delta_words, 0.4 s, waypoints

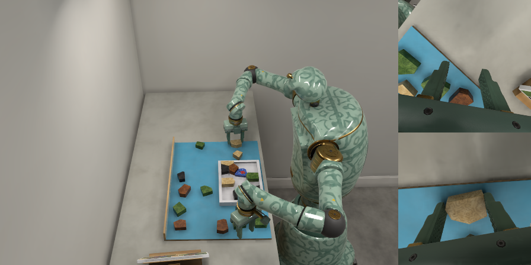R 130 1345 1629, 1 100 0, 99 -1 14, 56. L 125 1274 1004, 0 100 0, -84 0 -55, 46. Base. Camera 1379, -2 62 78, 100 4 0

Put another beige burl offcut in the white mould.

R up 36 near 4 tipaway 0 close 4 L right 0 B500500500
